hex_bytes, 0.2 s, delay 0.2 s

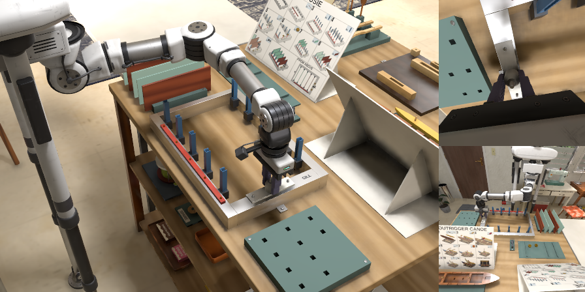R 130 917 912, 1 100 0, -50 0 87, 29. Base. Camera 992, 0 65 76, 100 0 0

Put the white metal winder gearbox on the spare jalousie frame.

80A805849800800800FFF800800800
